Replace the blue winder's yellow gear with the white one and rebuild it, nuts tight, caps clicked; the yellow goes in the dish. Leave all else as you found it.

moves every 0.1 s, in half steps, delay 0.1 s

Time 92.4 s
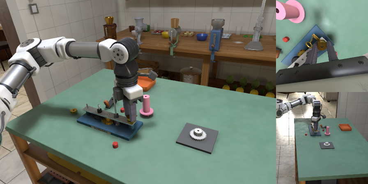C529 R489601384500600500566500425026e405546419

R500500500502384499500
R499500498502384499500e499488496
R499500498500382500500e498498501
R499500498499382498500e497496499
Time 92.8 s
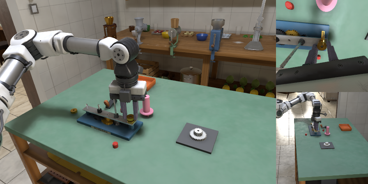C529 R489601384500600500600500500026e404543418

R499500498499408498500e499508503
R499500498500454500500
hold
hold
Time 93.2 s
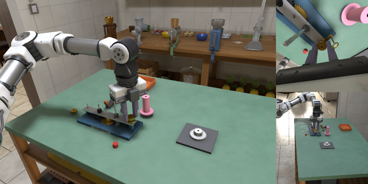C529 R489601384500600500586500550026e404543418

R499500498500502500510
R499500498500502500508
hold
R500500500
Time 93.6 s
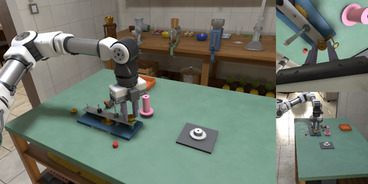C529 R489601384500600500587500550036e404543418

R501500502500508500500
R501500502500546500500
R500500500500590500500e506536511
R500500500500612500500
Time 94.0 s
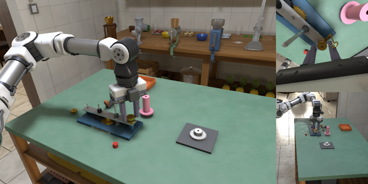C529 R489601384500600500596500529034e405547419

R500500500500616500500
R500500500500618500500
R500500500501618502500e510540509
R500500500501616502500e506520504
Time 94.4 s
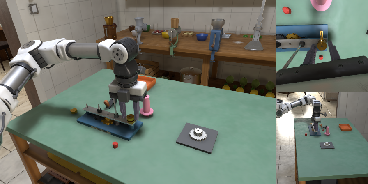C529 R489601384500600500585500447034e406555421

R500500500498616501500e500500500
R500500500498616501500
R500500500500608500500e501508502
R500502500500570500500
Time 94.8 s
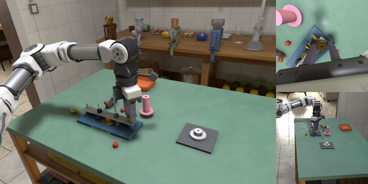C529 R489601384500600500517500402034e407556422

Re497492499
R500500500500504500500
hold
R500500500500500500465
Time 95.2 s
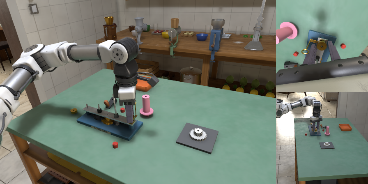C529 R489601384500600500496500400034e406555421

hold
hold
hold
R500500500500492500500
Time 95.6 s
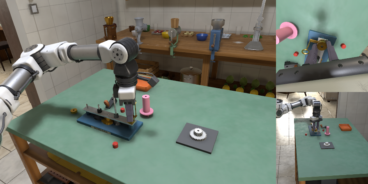C529 R489601384500600500496500400027e406555421

R500500500500452500500
R500500500500410500500
R500500500500388500500
R500500500500384500500
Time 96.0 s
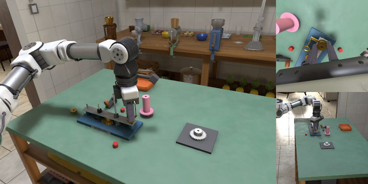C529 R489601384500600500539500408027e405550420

R500500500500384500500e494466489
R500500500502384499500
R500500500502382499500e496478493
R500500500502382499500e500498500
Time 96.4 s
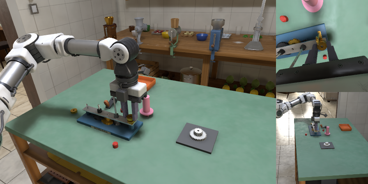C529 R489601384500600500595500468027e404543418

R500500500500384500500
R500500500500392500500
R500500500500430500500
hold
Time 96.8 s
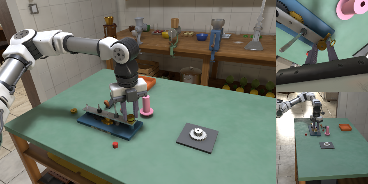C529 R489601384500600500589501546027e404539417

R500500500502496499500
hold
hold
R500500500499500498510
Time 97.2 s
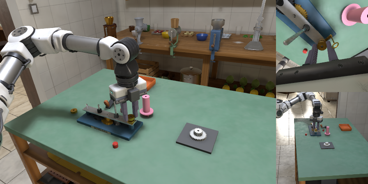C529 R489601384499600500587500550027e404539417

R500500500499500498508
hold
hold
R500500500500508500500
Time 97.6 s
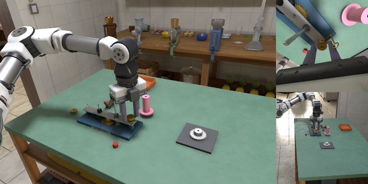C529 R489601384500600500587500550035e404539417

R500500500500548500500
R500500500500590500500
R500500500500612500500e507544514
R500500500501616502500
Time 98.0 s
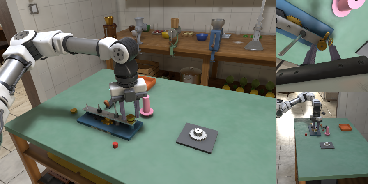C529 R489601384500600500600500498035e404545419

R500500500500616500500
R500500500500616500500
R500500500500616500500e510540509
R500502500501616502500
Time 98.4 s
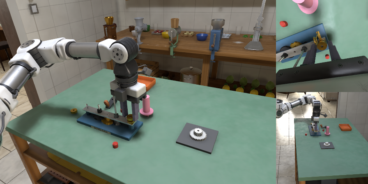C529 R489600384500600500565500424035e406553421

R500502500501616502500e506520504
R500500500500610500500e499496498
R500498500500570500500
R500500500500526500500
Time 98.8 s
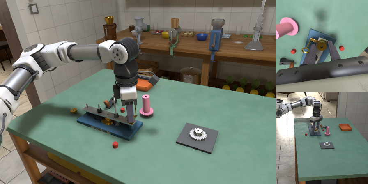C529 R489601384500600501498501400035e406554421

hold
hold
R498500501498500501465
hold
hold
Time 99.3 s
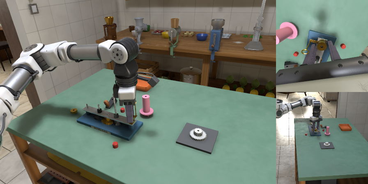C529 R489601384500600500496500400035e406555421

hold
hold
hold
R502500499502492499500
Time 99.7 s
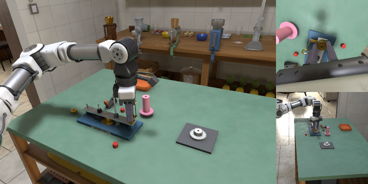C529 R489601384500600500496500400025e406555421

R502500499502452499500
R500500500500410500500
R500500500500388500500
R500500500500384500500
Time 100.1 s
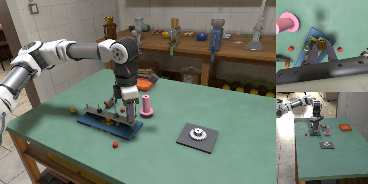C529 R489601384500600500539500408025e405550420

R500500500500384500500
R500500500502384499500
R500500500502382499500e499486496
R500500500502382499500e500498500
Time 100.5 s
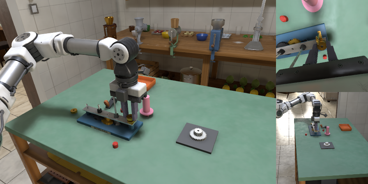C529 R489601384500600500595500468025e404543418

R500500500500384500500e500500500
R500500500500392500500e501504502
R500500500500430500500
hold
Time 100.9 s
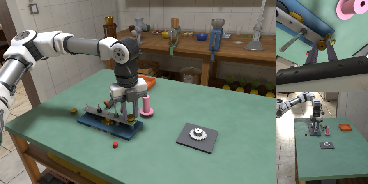C529 R489601384499600500589501545025e405543418

hold
R500500500500500500500
R500500500500500500510
hold
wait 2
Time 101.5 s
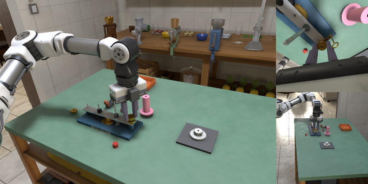C529 R489601384499600500587501550026e405543418

hold
hold
R500500500500508500500
R500500500500546500500
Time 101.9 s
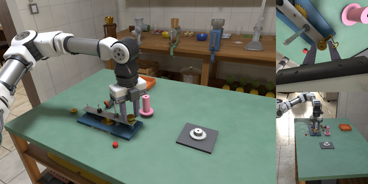C529 R489601384499600500588501548035e405543418

R500500500500590500500e504536511
R500500500500612500500
R500500500500616500500
R500500500500616500500
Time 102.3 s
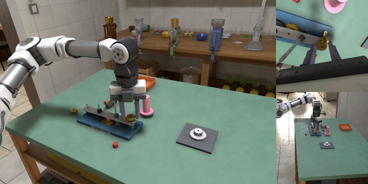C529 R489600384500600500597500477035e406550420

R500500500500616500500e509538508
R500500500500616500500
R500500500500616500500e500500500
R500500500501618502500
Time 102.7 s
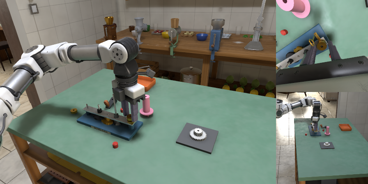C529 R489601384501600500547500412035e406555421

R500500500501610502500
R500502500498570501500
hold
R500500500500504500500
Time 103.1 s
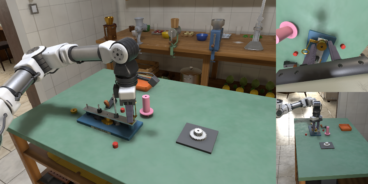C529 R489601384500600500496500400035e407557422

R500500500
hold
R500500500500498500465
hold
R500500500500500500500
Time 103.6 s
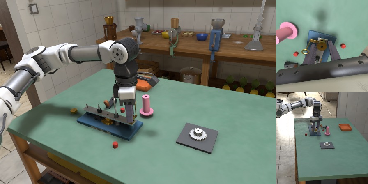C529 R489601384500600500497500400035e407557422

hold
hold
hold
R500500500500492500500
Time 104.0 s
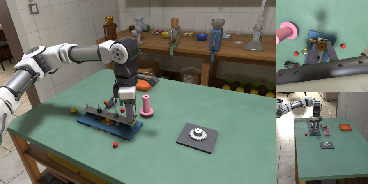C529 R489601384500600500497500400026e407557422

R500500500500454500500
R500500500500410500500
R500500500500388500500
R500500500500384500500
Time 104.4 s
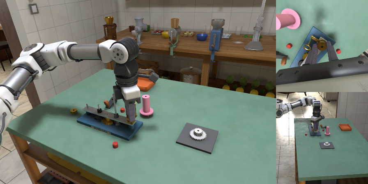C529 R489601384500600500548500412026e406552421

R500500500502384499500e493466492
R500500500502382499500
R500500500502382499500
R500498500500384500500
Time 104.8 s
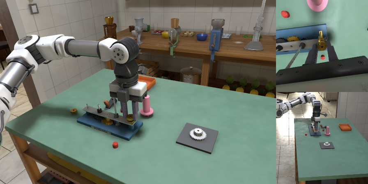C529 R489601384500600500598500479026e405544419

R500500500499384498500e497492497
R500500500501392497500e498502501
R500500500502430499500
hold
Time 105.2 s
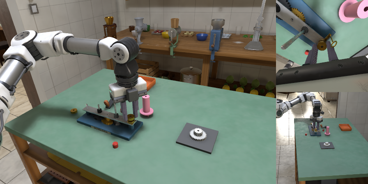C529 R489601384500600500588500548026e404542418

R500500500500496500500
hold
R500500500500500500510
R500500500500500500508
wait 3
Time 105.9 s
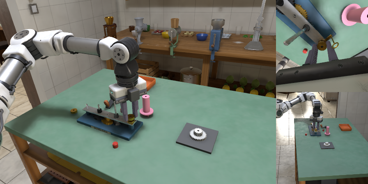C529 R489601384499600500587500550035e404542418

hold
R500500500500508500500
R500500500500546500500
R500500500500590500500
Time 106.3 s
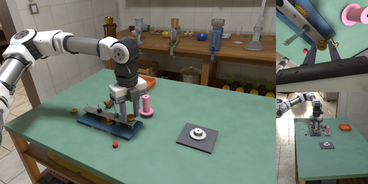C529 R489601384500600500589500545034e404543418

R500500500500612500500e506542513
R500500500500616500500
R500500500498616501500
R500500500500616500500
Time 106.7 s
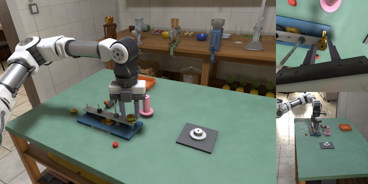C529 R489600384500600500594500467034e405551420

R500500500500618500500e511538507
R500500500501618502500e506518504
R500500500501616502500e502498499
R500500500500608500500
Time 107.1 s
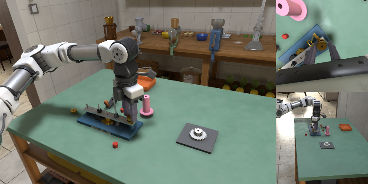C529 R489600384500600500537500407034e407555421

R500500500498570501500
hold
R500500500500504500500
hold
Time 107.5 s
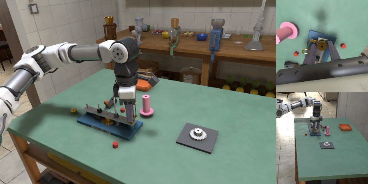C529 R489600384500600500496500400034e407557422

R500500500500500500465
hold
hold
hold
hold
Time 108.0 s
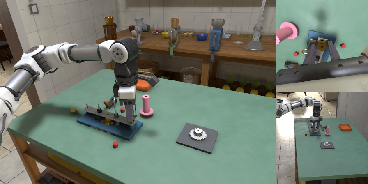C529 R489600384500600500496500400028e407557422

hold
R500500500500492500500
R500500500500452500500
R500500500502410499500
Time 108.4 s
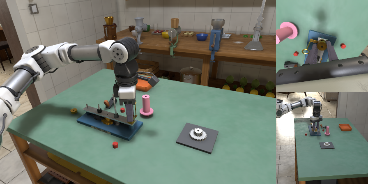C529 R489600384500600500502500400027e407555421

R500500500502388499500
R500500500502384499500
R500500500502384499500
R500500500502384499500e494464489
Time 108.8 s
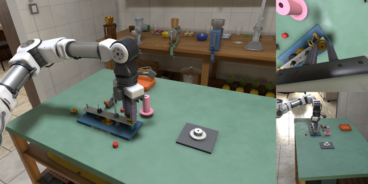C529 R489600384500600500573500432027e405547419

R499500498500382500500
R499500498500382500500e498482494
R499500498500384500500e500498500
R499500498500392500500
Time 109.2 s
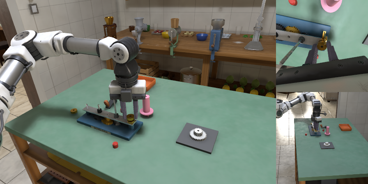C529 R489600384500600500599500511027e404543418

R499500498500430500500
hold
R499500498500496500500
hold
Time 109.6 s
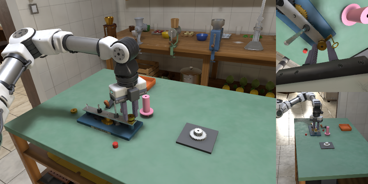C529 R489600384500600500587500550027e404540417

hold
R499500498500502500510
R499500498500502500508
hold
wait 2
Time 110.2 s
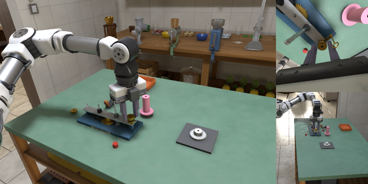C529 R489600384499600500587501550034e404540417

hold
R501500502500508500500
R501500502500548500500
R500500500500590500500
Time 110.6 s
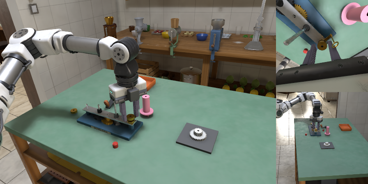C529 R489600384500600500593500538035e404542418

R500500500500612500500e505544515
R500500500500616500500
R500502500498616501500
R500500500500616500500
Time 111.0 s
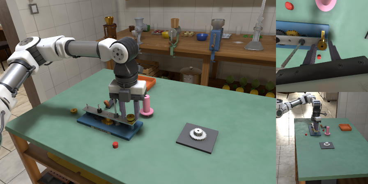C529 R489600384500600500590500457035e405550420

R500500500500616500500e509538508
R500500500501616502500
R500500500501616502500e503506501
R500500500500610500500e497494499
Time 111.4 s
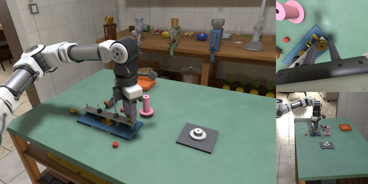C529 R489600384500600500527500404035e407556421

R500500500500570500500
R500500500498526501500
R500500500
R500500500500500500500
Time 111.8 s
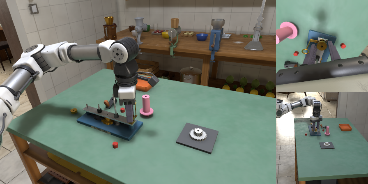C529 R489600384500600500496500400035e407556421

R500500500500500500465
hold
hold
hold
hold
